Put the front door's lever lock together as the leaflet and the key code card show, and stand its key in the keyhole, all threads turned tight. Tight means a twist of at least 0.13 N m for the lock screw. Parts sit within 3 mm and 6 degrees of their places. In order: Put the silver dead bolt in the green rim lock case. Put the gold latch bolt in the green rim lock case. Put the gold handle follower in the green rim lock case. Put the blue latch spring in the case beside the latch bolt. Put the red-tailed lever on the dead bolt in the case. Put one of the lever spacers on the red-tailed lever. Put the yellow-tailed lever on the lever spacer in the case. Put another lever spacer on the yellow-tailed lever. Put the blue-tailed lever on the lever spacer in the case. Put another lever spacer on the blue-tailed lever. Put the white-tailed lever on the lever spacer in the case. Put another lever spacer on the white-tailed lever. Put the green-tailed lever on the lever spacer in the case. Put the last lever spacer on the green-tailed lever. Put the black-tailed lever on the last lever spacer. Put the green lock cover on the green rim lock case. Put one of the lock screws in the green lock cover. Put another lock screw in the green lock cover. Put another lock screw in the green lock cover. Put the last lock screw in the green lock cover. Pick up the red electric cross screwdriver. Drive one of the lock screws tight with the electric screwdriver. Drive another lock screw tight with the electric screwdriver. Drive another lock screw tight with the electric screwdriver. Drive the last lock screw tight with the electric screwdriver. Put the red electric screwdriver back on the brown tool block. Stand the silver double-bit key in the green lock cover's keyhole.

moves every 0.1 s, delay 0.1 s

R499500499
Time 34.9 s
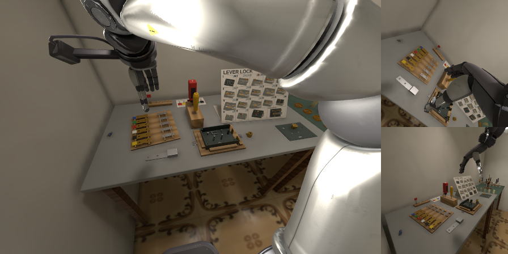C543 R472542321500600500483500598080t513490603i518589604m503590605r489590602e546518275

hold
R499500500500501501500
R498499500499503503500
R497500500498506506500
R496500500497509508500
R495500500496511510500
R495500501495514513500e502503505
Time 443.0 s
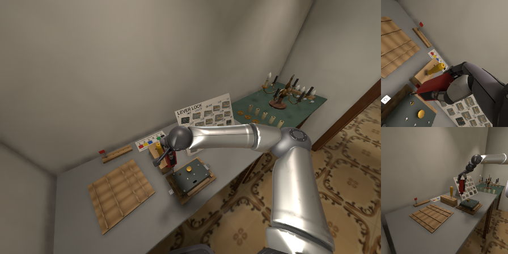C543 R476613328500600501442499582036t513514604i517562605m503562605r490562602e565568303

R499503501
R500503500
hold
hold
hold
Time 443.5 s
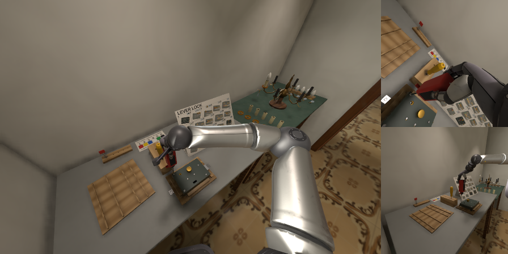C543 R476613328501600501443500582036t513514604i517562605m503562605r490562602e564567303

hold
Rt502538486m501489497r500495499
hold
hold
hold
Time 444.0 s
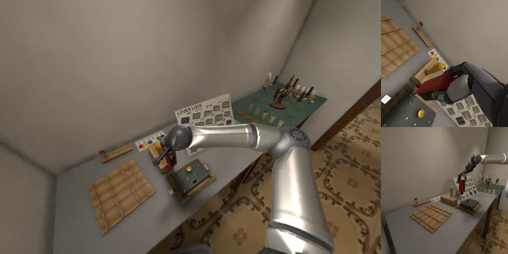C543 R476613328501600501443500582036t512514604i517562605m504562605r490562602e564567303

hold
hold
R500502499500501500500
hold
hold
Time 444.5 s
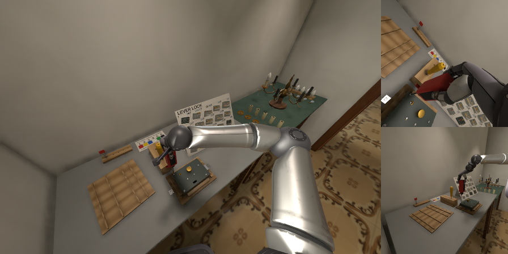C543 R476613328501600501443500582036t512514604i517562605m504562605r490562602e564567303

R500503500
hold
hold
R500502500
hold
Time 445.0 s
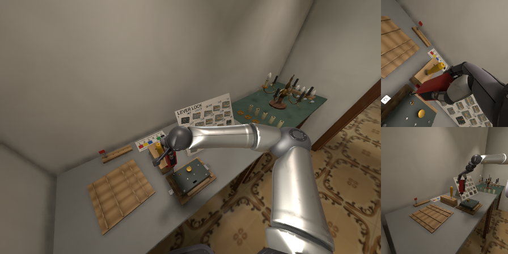C543 R476613328501600501443500582036t512514604i517562605m504562605r490562602e565568303

hold
hold
R499503499
hold
hold
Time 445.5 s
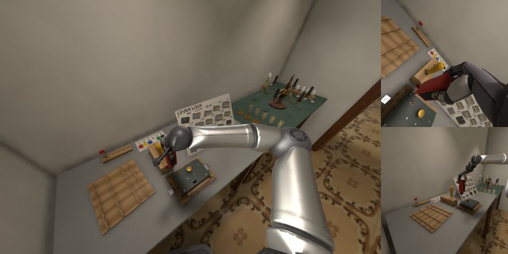C543 R476613328501600501443500582036t512514604i517562605m504562605r490562602e565568303

hold
R500502500t505538486
hold
Rt510539486i499480493r500494499
R500499500500500500500
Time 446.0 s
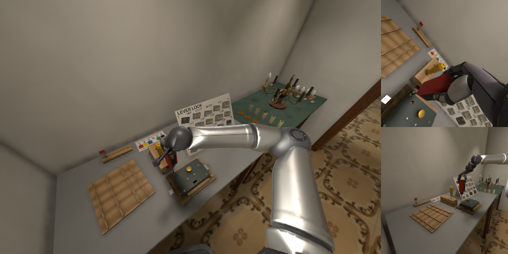C543 R476613328501600501443500582035t507514604i518561605m504563605r490565602e565568303

hold
Rt513539486i499481494
hold
Rt514540485
hold
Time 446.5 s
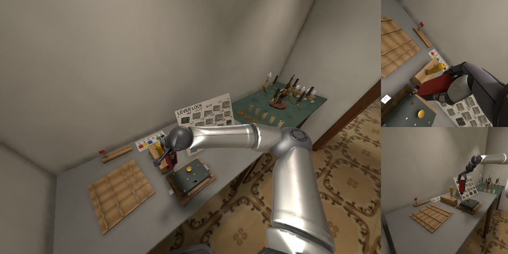C543 R476613328501600501442500581036t509513604i517561605m504563605r490564602e565567303

R499499499500498500500
R498499499500494500500
R498499499500492500500
R498498499500493500500
R499497499500495500500t505539485i500478493r500495499
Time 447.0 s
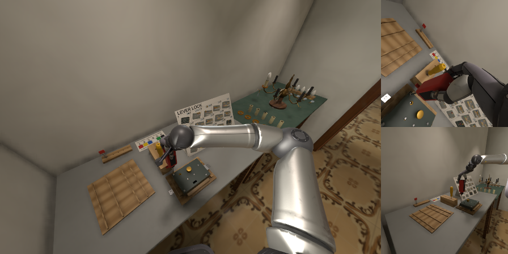C543 R476613328501600501437500578036t515514605i517562605m504562605r490562602e566568302

R499497497501496500500
R499497498501497500500
R499496498501497500500
R499496499500497500500
R499495499500497500500t501538485
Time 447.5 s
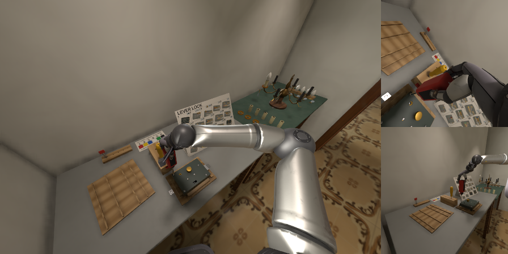C543 R476613328501600501432500573035t517514605i517563605m504562605r490561602e567568302

R498495499500497500500
hold
hold
Rt499538486i500477493
hold
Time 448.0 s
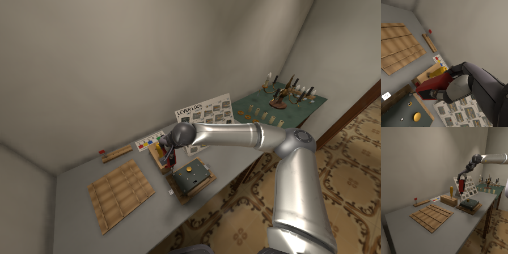C543 R475612328501600501429500571035t517514605i517563605m504562605r490560602e567567302

hold
R499483503
R499469510500501500500t499538486
R495459528500503500500
R491460544500504500500e480489506
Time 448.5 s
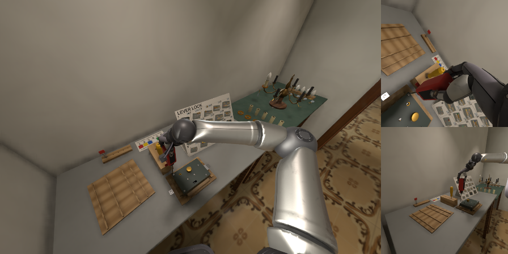C543 R475608329501600501430500571035t516514605i517563605m504562605r489561602e567566302

R485469557501505500500
R477478563501505500500
R465488561501506499500
R454495554501506499500t499538486
R444505540501505500500
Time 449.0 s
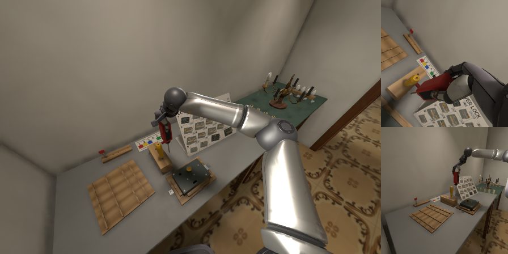C543 R468595353501600500435500576035t514514605i517562605m504562606r489561602e552562306

R440514527501505500500
R451524514
R467528506501503500500
R484521502
R495511500
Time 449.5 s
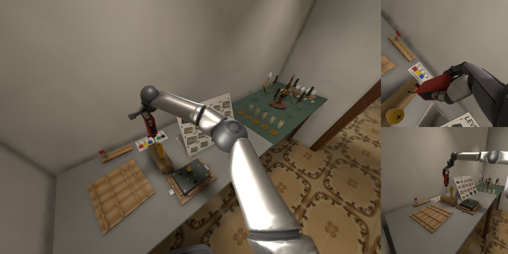C543 R449601365502600500440501580036t512514605i517562605m504562606r489562602e525565307

hold
R500499497501500500500
hold
R499498498
hold
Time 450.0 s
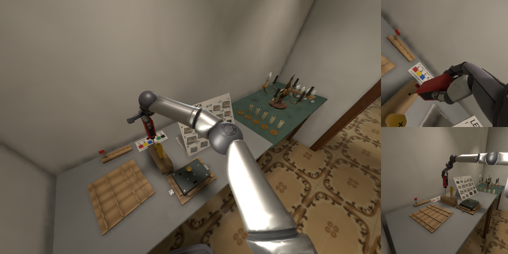C543 R446605366501600501441500580036t512514605i517562605m504562606r489562602e523566307

hold
Rt503538485i500478493
hold
R500498498
R501498497
hold
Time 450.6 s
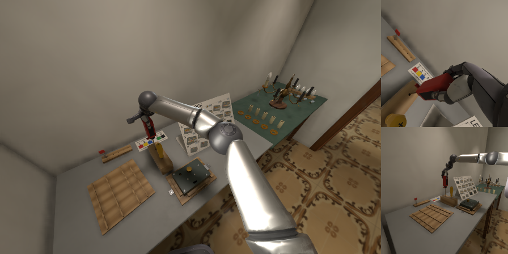C543 R446605366501600501441500580036t512514605i518562605m504562606r489563602e523566307

hold
hold
hold
R501498500
R502499500
R502501500
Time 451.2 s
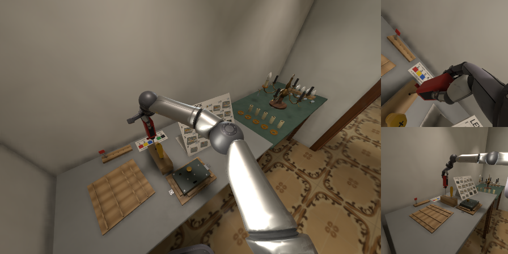C543 R446605366501600501441500580036t512514605i518562605m504562606r489563602e524566307

R501503499
R500504499
R499505499
R499506498
R499506498t504538485i499478493
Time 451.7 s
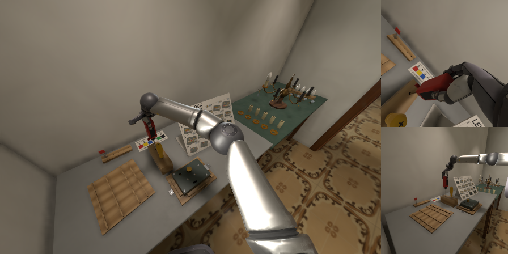C543 R446608366501600501441500580036t512514605i518562605m504562606r489563602e524567307

hold
hold
hold
hold
R500505499
R501512499
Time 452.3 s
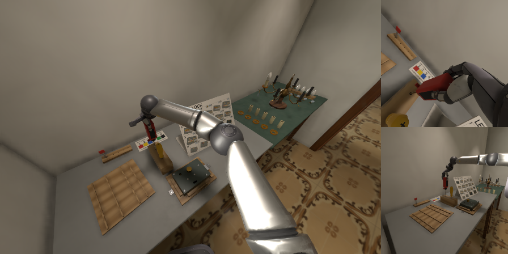C543 R446609366501600501441500580036t513514605i518562605m504562606r489562602e524568307

R501521498
R500525498
R500525498
R500521499
R500516498
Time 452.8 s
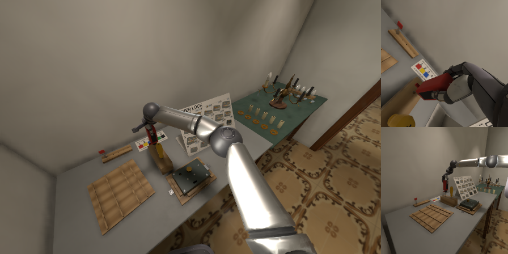C543 R447618366501600501441500580036t513514605i518562605m504562606r489562602e525572308

R499511499
hold
hold
R500499498
hold
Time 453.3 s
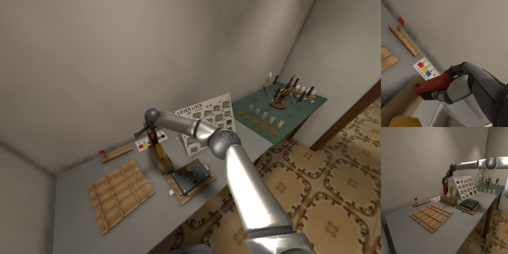C543 R446624366501600501441500580036t513514605i518562605m504562606r489562602e525574308

hold
R500499499t501529491i499483495m500491497r501496499
Rt500511498i500494499m500497499r500499500
Rt500499500i500501500m500501500r500501500
Rt500498500i501502500m500502500r500502500
Rt500497500i500503500m500503500r500504500
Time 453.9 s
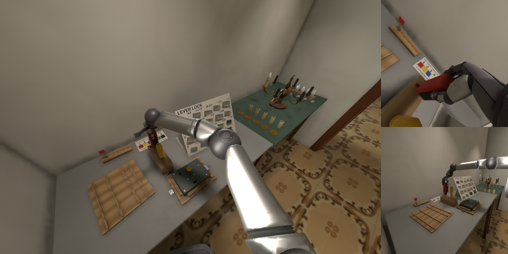C543 R446624366501600501441500580038t513512605i517563605m504563606r490563602e525574308

Rt500497499i500504500m500504500r500505500
Rt500490499i500512500m500511500r500512500
Rt500493500i500509500m500508500r500508500
Rt500496500i500505500
hold
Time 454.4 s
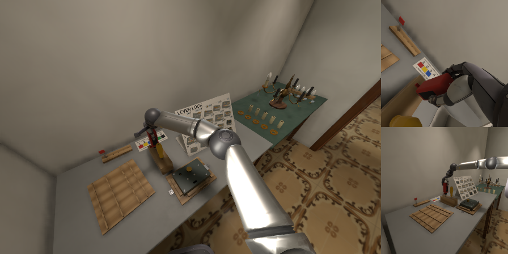C543 R446624366501600501441500580056t513504604i518574605m504573606r490573602e525574308

R500498499t500501500
R500494499
R500489499
R500483499t500501500
R500479499
R499475499e500493499
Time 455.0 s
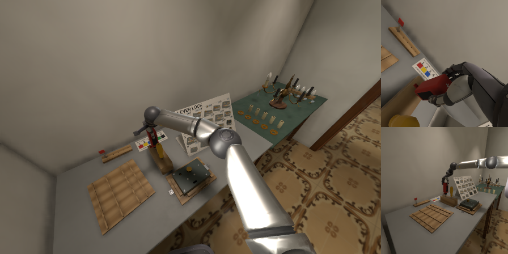C543 R447621366501600501441500580057t513504604i518574605m504574606r490574602e525573308

R500473497
R503471492500502500500
R507472484500504500500
R514479471500506500500
R520489460500508500500
